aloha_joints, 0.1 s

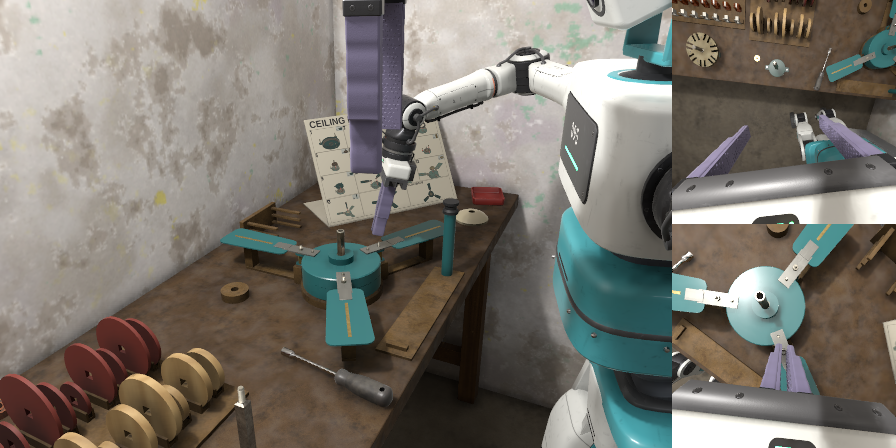R joints 97 73 -106 112 -98 68 -155, 455 -346 120, 21 6 -98, 26 -97 0, 9. L joints -18 140 53 91 -40 107 -139, 362 252 493, 0 0 -100, 0 -100 0, 128. Torso joints 374. Base. Camera 289 736 626, 21 -89 -41, -97 -22 -3
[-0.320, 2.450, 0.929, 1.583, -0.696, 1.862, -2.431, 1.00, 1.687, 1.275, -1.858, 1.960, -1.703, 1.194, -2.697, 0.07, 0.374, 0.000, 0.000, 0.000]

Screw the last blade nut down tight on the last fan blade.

[-0.320, 2.451, 0.929, 1.583, -0.696, 1.862, -2.431, 1.00, 1.661, 1.273, -1.867, 1.953, -1.723, 1.166, -2.695, 0.00, 0.374, 0.000, 0.000, 0.000]
